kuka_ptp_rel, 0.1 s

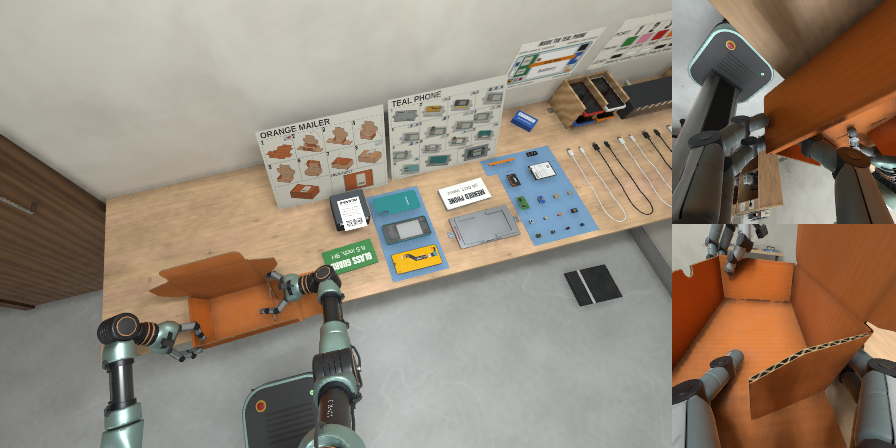R joints 21 6 39 80 -80 -38, 492 -85 22, 11 93 -34, 99 -5 16, 87, tips 0 -53 145, 12 51 146, -12 51 147. L joints 3 -2 94 28 -108 144, 384 113 62, -21 -48 -85, 75 -63 17, 18, tips 0 14 144, 12 -24 146, -12 -17 146. Torso joints 863. Base. Camera 221 -301 1094, 39 -7 -92, -24 -97 -3

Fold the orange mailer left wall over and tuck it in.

R: GRIP(84.7)
L: GRIP(21.3)
